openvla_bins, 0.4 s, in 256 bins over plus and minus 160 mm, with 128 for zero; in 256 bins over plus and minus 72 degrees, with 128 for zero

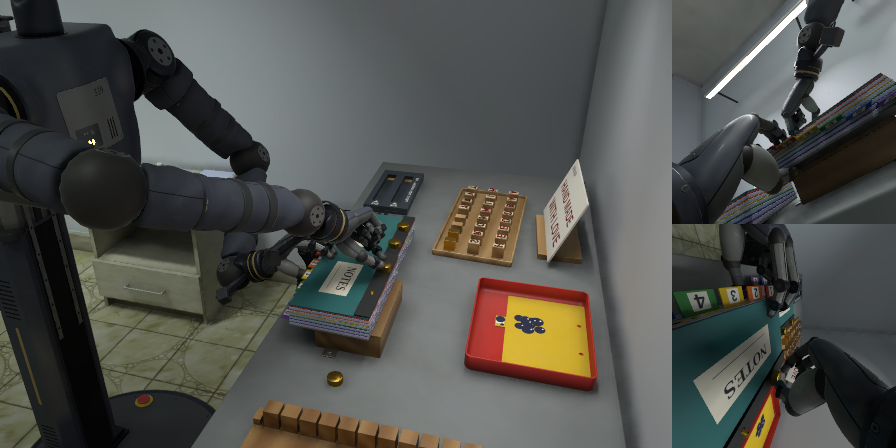R 80 67 1067, 72 63 29, 4 -45 89, 4, tips 17 38 118, 15 68 124, 7 45 63, -10 43 56, -22 42 51. L -17 78 1146, 94 29 -19, -17 85 49, 34, tips 15 -23 124, 23 -72 125, 6 -72 124, -11 -43 56, -22 -42 51. Base. Camera 1433, -2 -89 -45

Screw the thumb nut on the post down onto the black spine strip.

128 129 127 128 128 128 0 130 154 115 134 95 111 128 127 132 128 127 132 128 126 131 128 128 128 128 128 128 52 128 128 128 128 128 128 128 128 128 128 128 128 128 128 128 128 128 128
